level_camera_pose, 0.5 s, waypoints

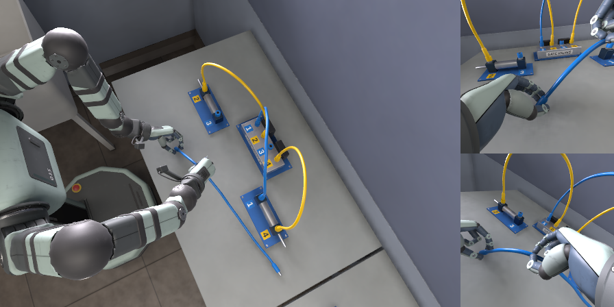R -60 893 253, -26 90 35, 79 -1 62, 0, tips 14 31 93, 16 43 92, 5 38 52, -9 37 47. L -139 980 335, 46 73 -51, -73 0 -68, 15, tips 13 -26 104, 20 -53 105, 5 -53 105, -8 -33 56. Base. Camera 1009, 4 95 31, 100 -5 0
R485723313474590535579499562000t500500500i500500500m500500500r500500500 L465745334546573449427500432015t500500500i500500500m500500500r500500500 B500500500

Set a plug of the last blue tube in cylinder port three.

Rt503517488i503485489r500499500 L465745334546573449427499432016m500501500r500499500
